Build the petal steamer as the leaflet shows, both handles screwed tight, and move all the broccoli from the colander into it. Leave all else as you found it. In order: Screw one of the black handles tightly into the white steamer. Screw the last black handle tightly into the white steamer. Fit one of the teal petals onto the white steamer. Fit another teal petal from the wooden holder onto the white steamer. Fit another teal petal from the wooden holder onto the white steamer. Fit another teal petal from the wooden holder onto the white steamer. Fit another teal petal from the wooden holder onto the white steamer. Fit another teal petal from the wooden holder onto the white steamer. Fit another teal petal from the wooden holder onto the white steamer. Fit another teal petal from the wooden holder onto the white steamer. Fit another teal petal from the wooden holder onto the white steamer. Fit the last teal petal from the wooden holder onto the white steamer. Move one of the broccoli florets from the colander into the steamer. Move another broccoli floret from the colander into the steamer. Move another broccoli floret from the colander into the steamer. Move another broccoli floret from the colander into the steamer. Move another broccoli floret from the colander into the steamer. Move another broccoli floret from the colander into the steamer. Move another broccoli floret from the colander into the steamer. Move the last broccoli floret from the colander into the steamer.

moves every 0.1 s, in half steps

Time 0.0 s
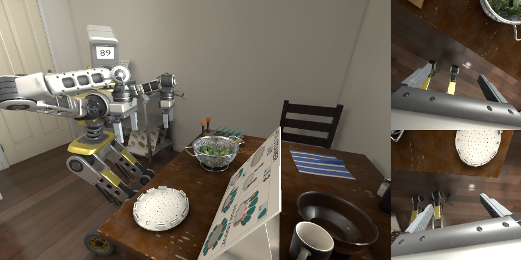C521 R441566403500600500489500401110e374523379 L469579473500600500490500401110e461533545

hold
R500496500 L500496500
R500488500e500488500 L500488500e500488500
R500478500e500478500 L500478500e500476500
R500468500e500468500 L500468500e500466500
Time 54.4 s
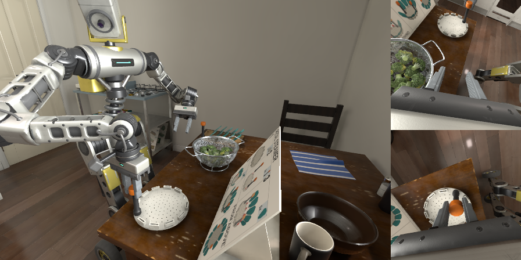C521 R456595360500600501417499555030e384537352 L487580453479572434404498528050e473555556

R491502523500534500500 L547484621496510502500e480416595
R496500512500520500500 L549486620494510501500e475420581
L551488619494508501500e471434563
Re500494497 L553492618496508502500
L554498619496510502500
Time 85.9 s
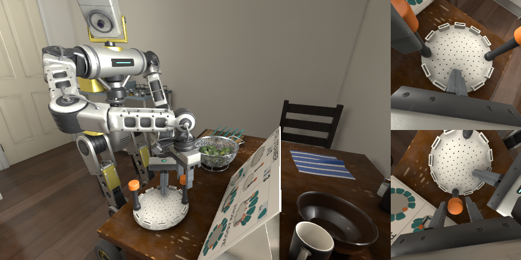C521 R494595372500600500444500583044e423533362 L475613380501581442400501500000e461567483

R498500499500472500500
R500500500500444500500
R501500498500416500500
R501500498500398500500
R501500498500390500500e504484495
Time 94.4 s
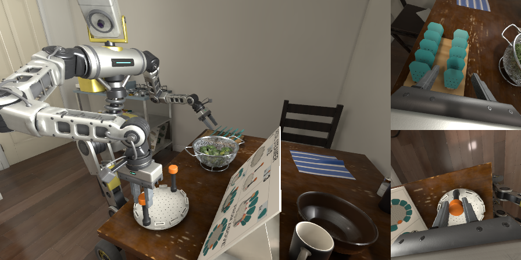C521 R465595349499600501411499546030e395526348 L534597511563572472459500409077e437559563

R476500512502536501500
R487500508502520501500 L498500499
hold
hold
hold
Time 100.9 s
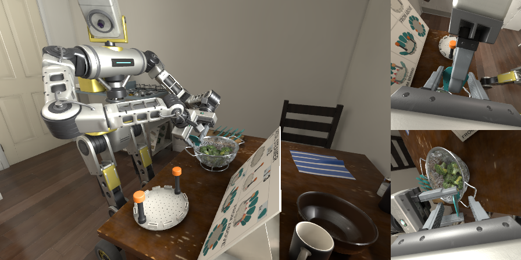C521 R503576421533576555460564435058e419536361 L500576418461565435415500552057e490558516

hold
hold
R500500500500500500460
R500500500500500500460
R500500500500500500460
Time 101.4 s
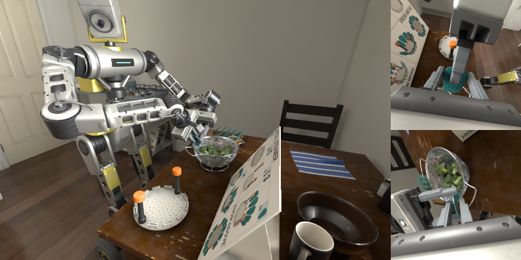C521 R502576421533576555460564435004e418536361 L500576418461565435415500552057e490558516

R500500500500500500482
hold
hold
L500500500500500500519
hold
hold
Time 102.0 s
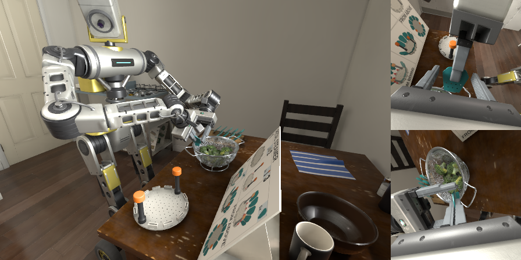C521 R502576421533576555460564435001e418536361 L500576418461565435415500552076e490558516

hold
R491500489 L506496512500498500500
R474502464500504500500 L516486532500494500500
R452508440500512500500 L528488560502482501500
R429516421500522500500 L537506589502464501500
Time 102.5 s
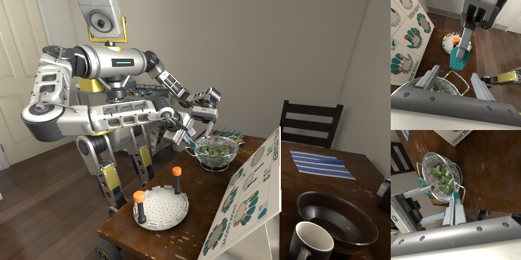C521 R495578412537576553456564437001e411536357 L505574427467565431410500543076e490557523

R414522410500528500500 L543520608504452501500
R410524409500528500500 L543524613504448501500
R410530409500528500500e380466474 L545524615503448502500
R413532409500530500500 L544524616503448502500e437476607
R415536406500530500500 L545524617504446501500e435468596
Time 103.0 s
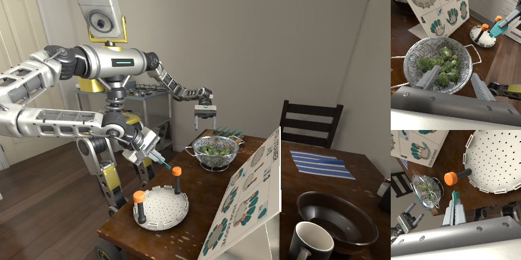C521 R473584389549576542442565450001e378529348 L516580455498567426400498500076e476554555

R416538404500528500500 L544524619504446501500e433464585
R422540401499528502500 L544526619504448501500e432464572
R428540398499528502500 L544526619504448501500e431472556
R440538409500526500500 L546528620504448501500e429484540
R454530427500520500500 L545528622504448501500e430496525
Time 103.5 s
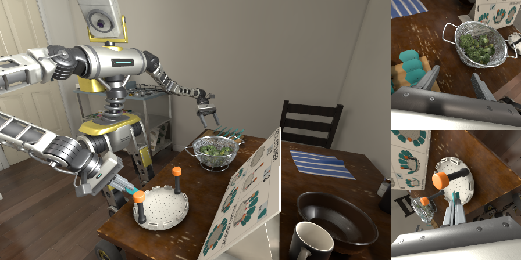C521 R452595362559576527431564468001e358518350 L529587491535570438414498449076e458546573

R473520453500512500500 L545530625503448502500e433504513
R490508480 L545532625503446502500
R498502496499502502500 L545534625506446502500
L542534622506450502500
L535532608503456502500
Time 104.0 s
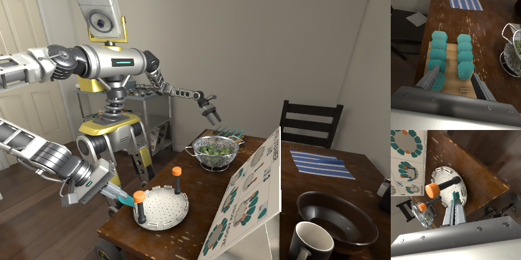C521 R449597357559577524429564471001e356516350 L541595523558572463447499416076e444548574

L526526583502466501500
L517518552502478501500
L509508521502490501500
hold
hold
hold
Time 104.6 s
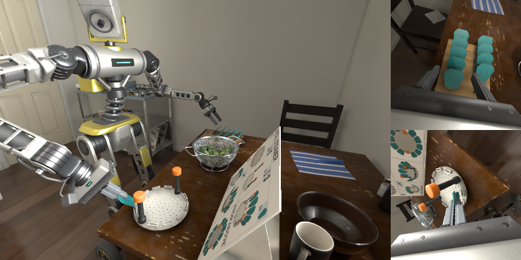C521 R450597357559577524429564470001e356516350 L544597533562573471458500409076e442550572

hold
R500512500 L504522498
R499522502501498498500 L507542498
R500522503 L508548496501498498500
R502516501500500500500 L508542496
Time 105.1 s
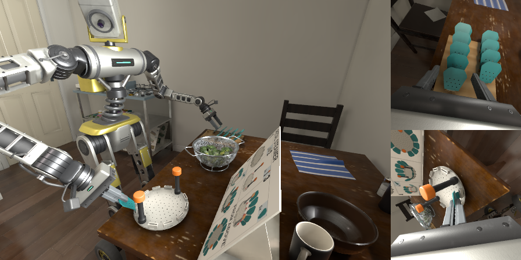C521 R450601358560576525430565470001e357518350 L545606532563573472459500409076e443553570

R502510501 L504526498
R502504501 L503510500
R502502501 L500502500
R504502501
R504504501
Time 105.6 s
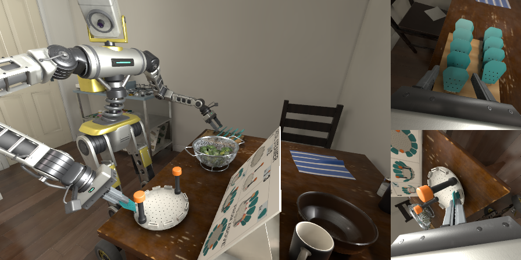C521 R450602358559577525429564470001e358519350 L546608532563573472459501409076e444554568

R502506501
hold
hold
hold
L500500500500500500476
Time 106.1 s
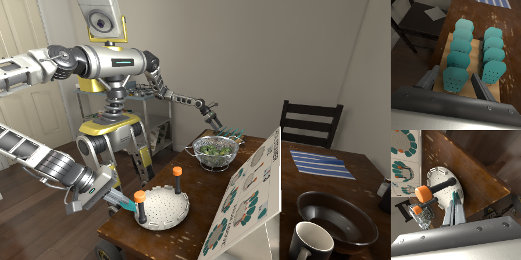C521 R450603358559577525429564470001e358520350 L546608532563573472459501409075e444554568

hold
hold
hold
R501504498500498500500 L500492500
R502510497500494500500 L503478500497502500500
R505512489500486500500 L500460493497504500500
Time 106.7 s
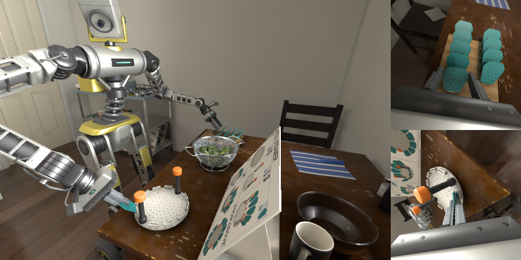C521 R450603358559577526430564469001e359521350 L546607532563573472459500409057e444553569

R510508480500472500500 L497446483500508500500
R516504472500464500500 L487440456500518500500
R518504469500460500500 L473446421498532499500
R521504468498458499500 L464454400496540499500
R525502469498458499500 L461460394496544499500
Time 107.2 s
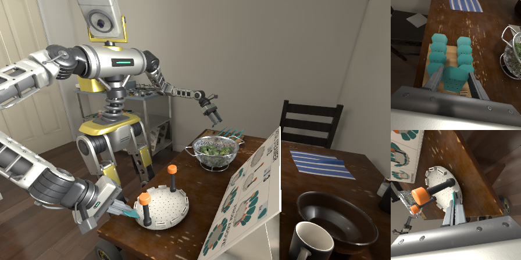C521 R454604352549576542442565451001e368529350 L542593519557572460443499418057e447548574

R526502472499462502500 L465466405496540499500
R522502477499468502500 L473474428497530500500
R516502485498478499500 L485484457498518499500
L493494482
L498498496
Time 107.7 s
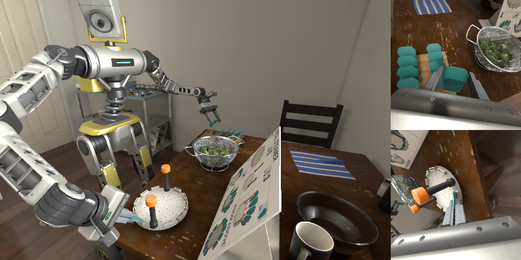C521 R459604346535576555459565437001e383535351 L535586500545570445423498436057e453545575

L500500500
hold
hold
R501502498499500502527
hold
hold
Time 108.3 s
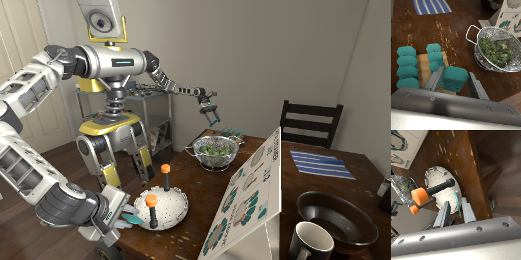C521 R459605346535576554458565436028e383535351 L535586500545570445423498436057e453545575

hold
R497496498 L498498496500502500500
R489480485 L492494477499510502500
R487458478 L481488451499520502500e525500493
R500432500 L472480423498532499500
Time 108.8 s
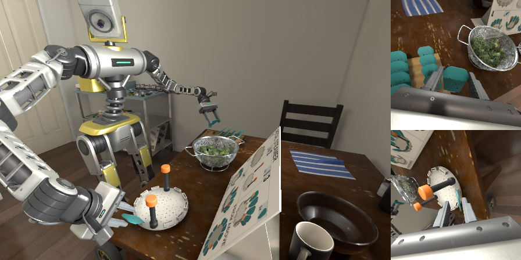C521 R457598343535577554458564436028e381532350 L532584493538570440417497444057e455545574

R518416533 L462474400496542499500
R535412560500498500500 L457474392496546499500
R546416576e497470490 L455476388496548499500
R552420585 L454478387497548500500e562532439
R553426591 L454480387496548499500e558540424
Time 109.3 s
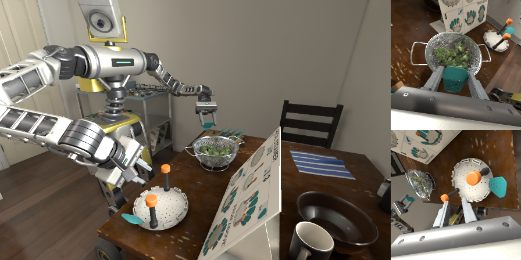C521 R468576361535577554458564435028e378524347 L520578464510568427401497484057e472548564

R555434597501498498500 L454484387496548499500e555540414
R557444601 L453488389496548499500e552536405
R559454605503498500500 L453490389496550499500
R561464606 L451494390496550499500
R561480609500498500500 L454498394496548499500
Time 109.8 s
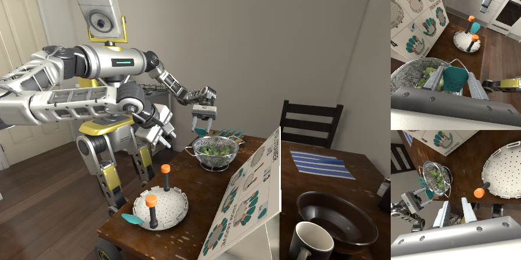C521 R482563387534576555459565435028e392525347 L508575436479565427403498526057e486556538

R563494610500498500500 L456500401496544499500
R561510609 L465502420497534498500
R557526601e580516533 L476502445498524499500
R547540581 L487500473498512499500
R536548559
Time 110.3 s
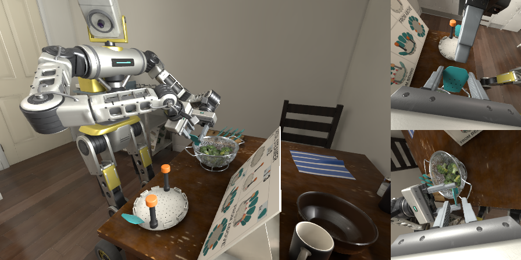C521 R498567414533576555460564435028e413530355 L500576418460564434415499552057e491557517

R525550543500498500500 L501500498500500500500
R518542530
R511526515 L500500500
hold
hold
hold
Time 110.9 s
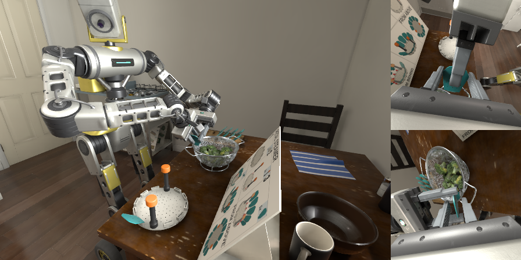C521 R502576421533577556461564434028e419534360 L500576418460564435415499552057e491557517

hold
R500500500500500500472
hold
hold
hold
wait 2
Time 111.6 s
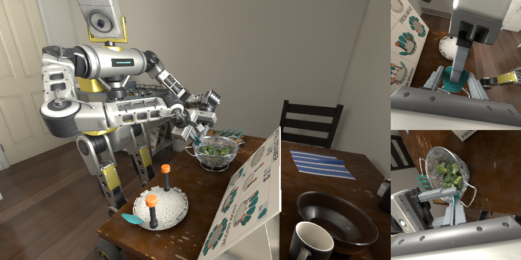C521 R502576421533577555460564435001e419534360 L500576418460564434414500551057e491557517

L500500500500502500519
hold
hold
hold
R491498489501502498500 L506494512500496500500
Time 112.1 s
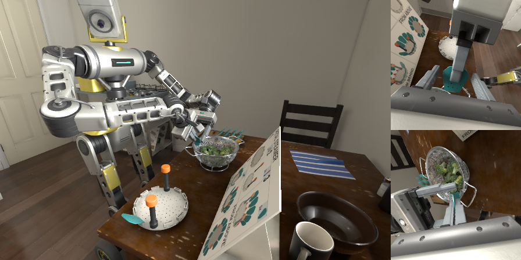C521 R502576421533577555461564434001e419534360 L500576418460564435415500552076e491557517

R476494468500504500500 L520484534502492501500
R459484445500510500500 L536490563502478501500
R443470426500518500500 L547508591503456502500
R431468415500524500500 L553524611504440501500
R424476410500526500500 L558528617504436501500
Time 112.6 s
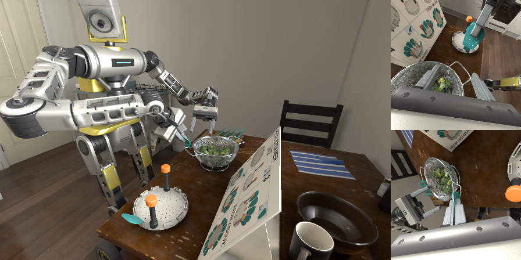C521 R490571405540576551453565440001e401531351 L510576437481566427403498524076e486556538

R423494409500526500500e384462469 L560532618504434501500e437484613
R421510408500526500500 L560534618506434502500e434480598
R423524409500526500500 L557536619506432502500
R426540411500526500500 L557536619506432502500
R431554415500524500500 L557538619506432502500e433492548
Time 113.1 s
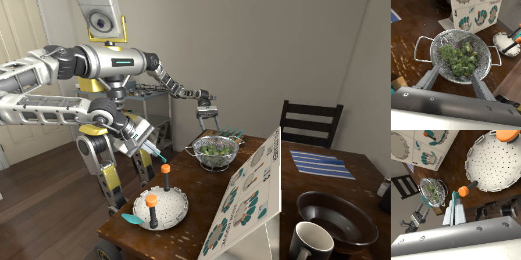C521 R469574381552576539440565454001e371521347 L526585469525569432407497462076e469550564

R433566419500522500500 L559540620506430502500e428510527
R437572424499522502500 L556542620506430502500e428526507
R442576428499520502500 L553544621506432502500e431536489
R449570438500516500500 L547542609506438502500e444538479
R461556452500514500500 L535534585504452501500
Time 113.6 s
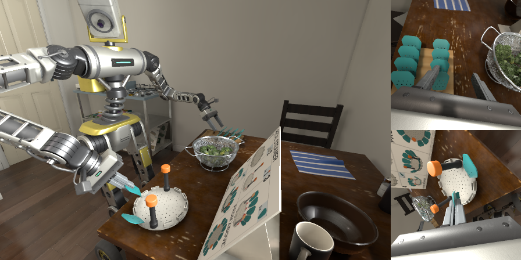C521 R453593361558576529432565466001e358516349 L540595500558572462446499416076e452556566

R475534469 L521522553504468501500
R489514487 L508512523
hold
R500500500500502500500
L500502500
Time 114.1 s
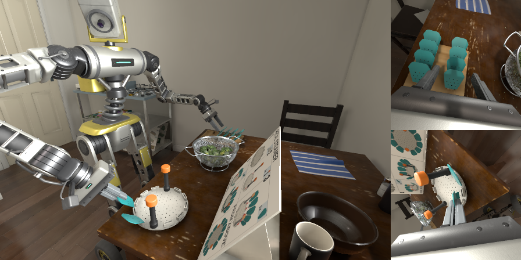C521 R450598357559576527431565468001e357516350 L543598507562573471458500409076e449558563

hold
R502506501 L501510498
R502514501 L504530498
R502520501500500503500 L507544498
R500518500 L508546496
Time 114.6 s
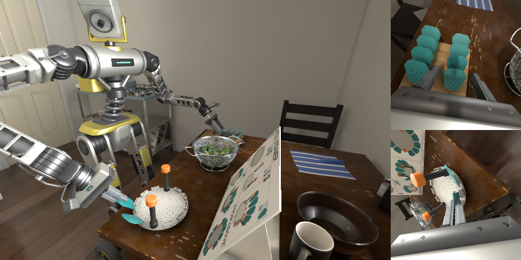C521 R450600357559577526430564469001e358518350 L544603507562573471458500409076e449560561

R502512501 L505534496
R502508501 L501516498
R503504502
R503502502 L500500500
R503502502
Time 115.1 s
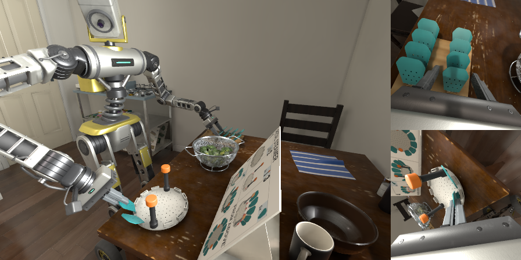C521 R450602357558577526430564469001e359519350 L545608506562573471458500409076e449561560

R502506501
hold
hold
hold
L500500500500498500476
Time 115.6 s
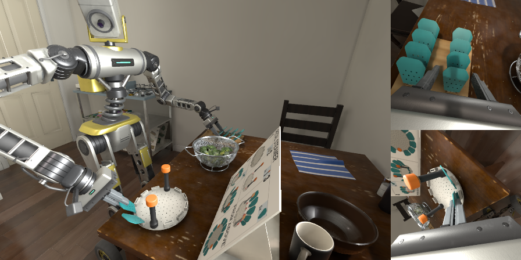C521 R450603357558577526430564469001e359520350 L545608506562573471458500409076e449561560

hold
hold
hold
R501504498 L502490501
R502512497501496498500 L503474500
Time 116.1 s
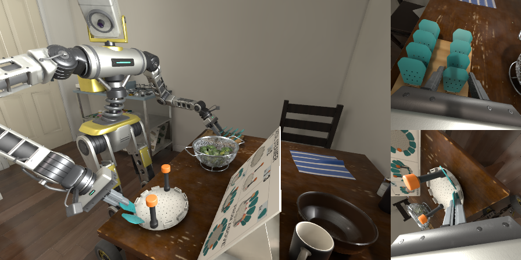C521 R450603357558577526430564469001e359520350 L545607506562573472459500409057e449561560

R506514492500486500500 L497452488498506499500
R510508483500474500500 L488432466498516499500
R517504473498464499500 L475424440498532499500
R521504468498460499500 L460428409496548499500
R522504469499460502500 L455442403496552499500
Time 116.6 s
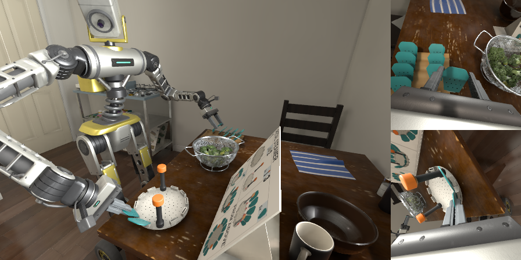C521 R453605352550576541440565453001e366527350 L539590494555572457440499420057e455555565

R525504469499460502500 L462456420496544499500
R526504472497462500500 L475474450497528500500
R524504478497468500500 L489490477
R516502485497480500500 L499498494500504500500
R509502491498492499500
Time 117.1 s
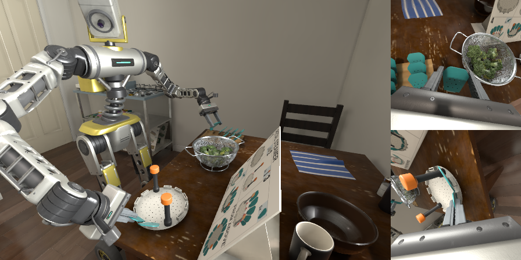C521 R459605346535576554458565436001e383534350 L534584482544571445423498436057e462551567

R502502497498498499500
L500500500
R501502498
R501502498499500502527
hold
hold
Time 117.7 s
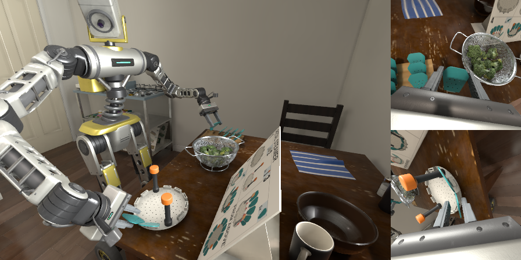C521 R459605346534577554458564436028e384534350 L534584482544571445423498436057e462551567

hold
R495490494 L493494485498508499500
R485472479 L481486459498522499500
R491448486e479468487 L466474428496538499500
R509430514 L450466402496552499500
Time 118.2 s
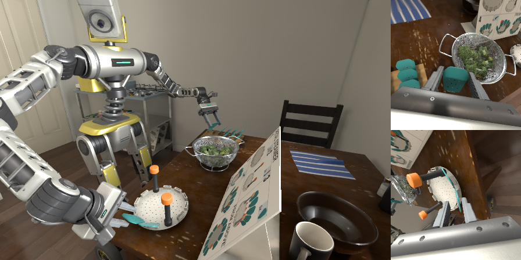C521 R458599344535577554458564436028e381531349 L530581474536570438414498448057e467550565

R530424547 L442466386496562499500e563510447
R542426571 L439470381496568499500e563522427
R551434587500498500500 L436478377493568500500
R553442593 L435486378494568498500
R557450599 L437494380494568498500
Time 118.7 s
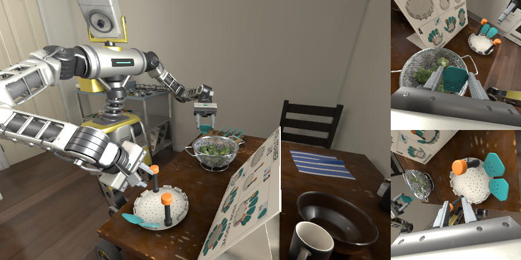C521 R469580363534577554458564435028e381525347 L513574442494566425400498506057e483555545

R557460601501498498500 L437502382496566499500
R558468604e550504502 L447506397496556499500
R558474607e560506506 L459508423497544498500
R558478607e568510512 L474506454497528498500
R558480607500498500500e574510517 L490502480
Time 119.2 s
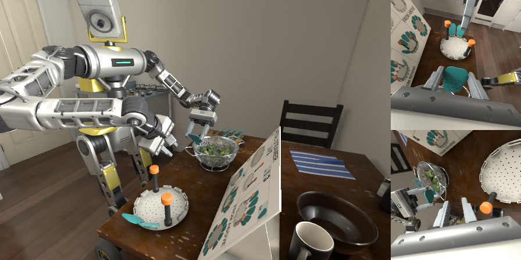C521 R485572391534577554459564435028e395527348 L501576418461564434414500551057e491556518

R559480605e581508522 L498500496500502500500
R560478604e583506529
R552492588e574508532
R539520568e555514530
R529538548501498498500
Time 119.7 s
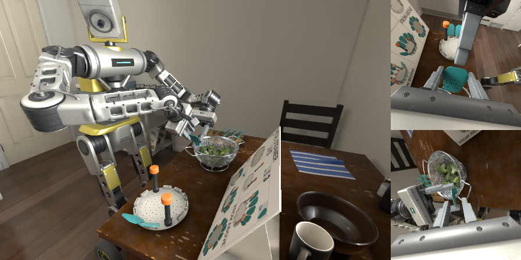C521 R499570416533577554460564434028e415529356 L500576418461564434414501552057e492556517

R521542535
R513530522
R506514509
R502504501
hold
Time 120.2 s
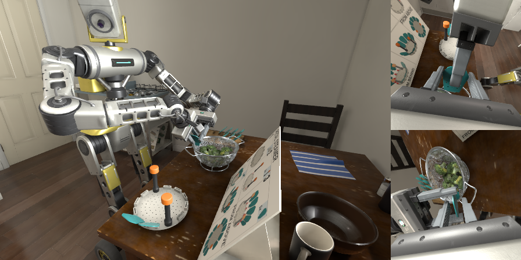C521 R502576421533577555461564434028e419533360 L500576418461564434414500552057e492556517

hold
R498500499500500500472
hold
R500500500
hold
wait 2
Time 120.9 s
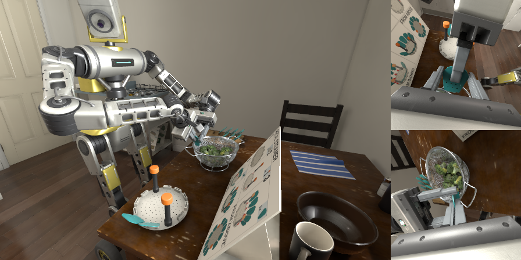C521 R502576421533576555461564434001e419533360 L500576418461564434414501552057e491556517

L500500500500500500519
hold
hold
hold
R493498490500502500500 L506494512500498500500
